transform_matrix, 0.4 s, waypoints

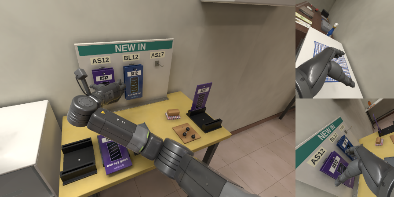R 693 -108 201, 97 1 -23, 1 -100 1, 96, tips 15 -13 122, 22 105 124, 4 106 125, -13 107 121, -28 105 102. L 595 320 220, 98 -1 -18, -1 -100 1, 96, tips 15 12 123, 21 -105 124, 4 -106 126, -13 -107 122, -28 -105 102. Base. Head -24 29. Camera 126 -35 501, 75 -36 -56, -40 -91 4
right matrix: 0.232 0.013 0.973 0.693 0.016 -1.000 0.009 -0.108 0.973 0.013 -0.232 0.201; gripper: 0.096; thumb: 0.015 -0.013 0.122; index: 0.022 0.105 0.124; middle: 0.004 0.106 0.125; ring: -0.013 0.107 0.121; little: -0.028 0.105 0.102
left matrix: 0.178 -0.007 0.984 0.595 0.012 -1.000 -0.010 0.320 0.984 0.013 -0.178 0.220; gripper: 0.096; thumb: 0.015 0.012 0.123; index: 0.021 -0.105 0.124; middle: 0.004 -0.106 0.126; ring: -0.013 -0.107 0.122; little: -0.028 -0.105 0.102
base: 0.000 0.000 0.000
head: -0.419 0.501

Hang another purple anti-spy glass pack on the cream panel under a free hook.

right matrix: 0.281 0.012 0.960 0.627 -0.106 -0.993 0.044 -0.159 0.954 -0.114 -0.278 0.187; index: 0.022 0.106 0.124; middle: 0.004 0.107 0.125
left matrix: 0.179 -0.007 0.984 0.594 0.010 -1.000 -0.009 0.320 0.984 0.011 -0.179 0.220; index: 0.021 -0.106 0.124
